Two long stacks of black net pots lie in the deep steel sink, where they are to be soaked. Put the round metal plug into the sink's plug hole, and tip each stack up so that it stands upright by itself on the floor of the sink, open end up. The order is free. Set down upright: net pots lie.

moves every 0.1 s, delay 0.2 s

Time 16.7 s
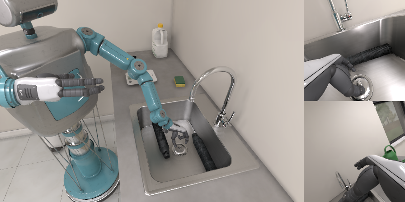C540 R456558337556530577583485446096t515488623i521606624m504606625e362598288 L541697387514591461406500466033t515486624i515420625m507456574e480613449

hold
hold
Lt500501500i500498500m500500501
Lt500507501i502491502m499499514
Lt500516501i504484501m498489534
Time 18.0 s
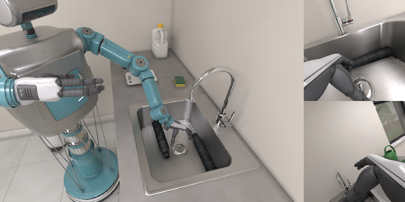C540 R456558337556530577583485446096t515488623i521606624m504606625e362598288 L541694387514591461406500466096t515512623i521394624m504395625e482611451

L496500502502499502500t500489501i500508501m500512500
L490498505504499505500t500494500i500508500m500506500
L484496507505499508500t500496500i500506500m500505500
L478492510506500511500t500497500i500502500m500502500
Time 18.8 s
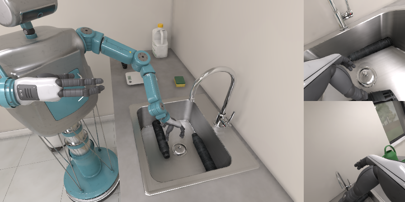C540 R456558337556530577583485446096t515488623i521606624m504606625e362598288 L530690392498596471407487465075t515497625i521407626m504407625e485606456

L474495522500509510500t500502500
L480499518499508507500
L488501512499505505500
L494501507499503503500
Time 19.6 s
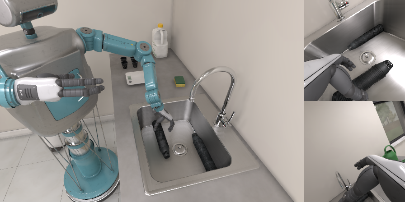C540 R456558337556530577583485446096t515488623i521606624m504606625e362598288 L515687403476593473407470480078t515500625i521407625m504407625e486599473

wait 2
L499508499
L497516497t500498500i500502500m500502500
L496524496t500497500i500503500
L496527496t500499500i500501500
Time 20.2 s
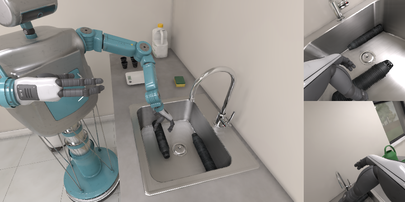C540 R456558337556530577583485446096t515488623i521606624m504606625e362598288 L515688403476593473407470480078t515500625i521407625m504407625e486600473

L497527497t500497500i500503500m500502500
L498523498t500498500i500503500m500503500
L499517499t500493500i500508500m500508500
L499512500t500489500i500512500m500512500
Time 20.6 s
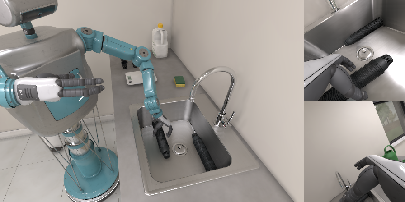C540 R456558337556531577583485446096t515488623i521606624m504606625e362598288 L514699402476593473407470480074t515498625i521409625m504409625e484606468

L500506500t500489500i500512500m500512500
Lt500490500i500512500m500512500
L500500500t500499500i500501500m500499500
Lt500493499i500502499m500499499
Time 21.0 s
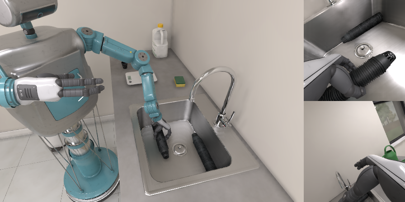C540 R456558337556530577583485446096t515488623i521606624m504606625e362598288 L513704402476593473407470480053t515489625i521421625m504420625e483609466

Lt500487499i500505499m500500499
Lt501487499i500508499m500503499
Lt501486499i499511499m500506499
hold
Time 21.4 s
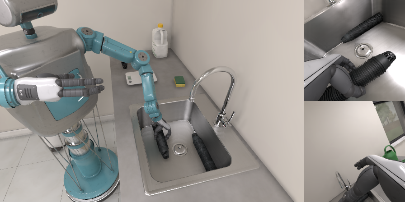C540 R456558337556530577583485446096t515488623i521606624m504606625e362598288 L513704402476593473407470480052t515488624i521421625m504420625e483609466

hold
hold
L500498500502501500500
L501496499503504501500e503493495
L501492498505507501500
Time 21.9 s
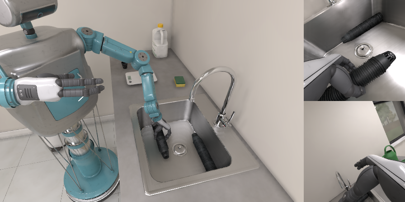C540 R456558337556530577583485446096t515488623i521606624m504606625e362598288 L513704402476593473407470480051t515488625i521422625m504422625e483609466

L501489498507510501500
L501487498510512501500
L502485499511514501500
L503485499511514500500
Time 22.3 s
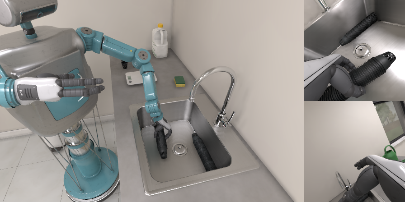C540 R456558337556530577583485446096t515488623i521606624m504606625e362598288 L513701402472595484405470488051t515488625i521422625m504422625e485606464

L503486499511514499500
L503487499512513499500
L504487500512513499500
L504487500512513498500
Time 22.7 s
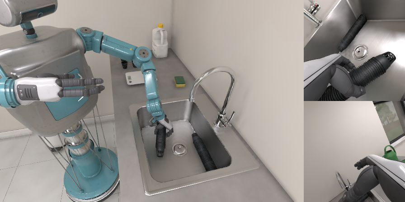C540 R456558337556530577583485446096t515488623i521606624m504606625e362598288 L514695402472596506404472503051t515488625i521422625m504422625e486602459

L504487501512513497500
L505486500512513496500
L506487501512513496500
L506487502512513496500
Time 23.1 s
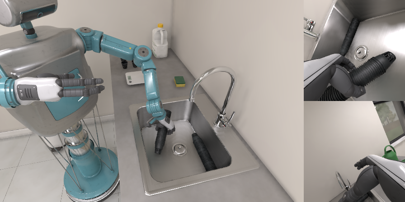C540 R457558337556530577583485446096t515488623i521606624m504606625e362598288 L516690403478594527405473516051t515488625i521422625m504422625e487598454

L507488503513512495500
L507488503512511494500
L508489504512511493500
L509490505512511493500
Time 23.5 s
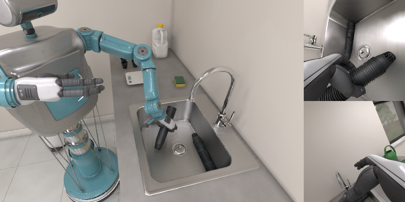C540 R457558337556530577583485446096t515488623i521606624m504606625e362598288 L520684405491588547407476528051t515488625i521422625m504422625e487594449

L510491505512510492500
L512491506512510491500
L513492507512510491500
L514492508512509490500
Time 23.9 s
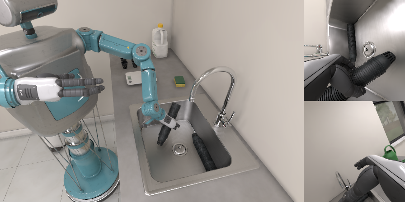C540 R457558337556530577583485446096t515488623i521606624m504606625e362598288 L524680407509579561410480538051t515488625i521422625m504422625e487592445

L515493509512508489500
L517495510512507489500
L519497511512507489500
L520498512512506488500
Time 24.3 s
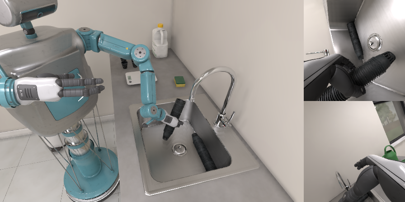C540 R457558337556530577583485446096t515488623i521606624m504606625e362598288 L530677411525566571412485546051t516488625i521422625m504422625e487591442

L521499513512505487500
L523501513511505487500
L525502514511504487500e492523497
L525504514511502488500e489528497
